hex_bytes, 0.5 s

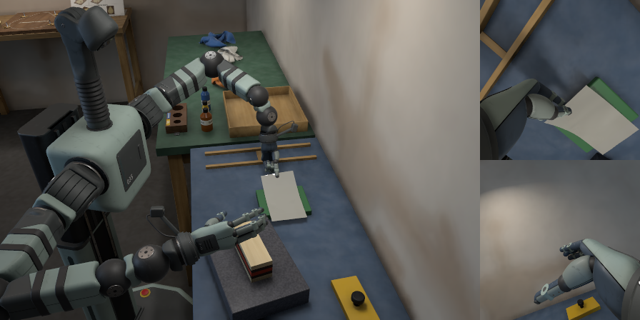R -17 560 618, 56 13 81, 78 -42 -47, 81, tips 13 -10 103, 18 89 104, 3 90 105, -11 90 102. L 95 814 1087, 14 55 -82, 10 -83 -54, 0, tips 13 -33 106, 15 -44 106, 6 -37 56, -8 -34 51. Base. Camera 874, -2 57 82, 100 3 0

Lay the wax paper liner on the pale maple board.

8047FD802800800800000800800800800800800800800800800800800761D4060C6D68117EEFFF8008008008008008008007F37F18007F37F3800800800
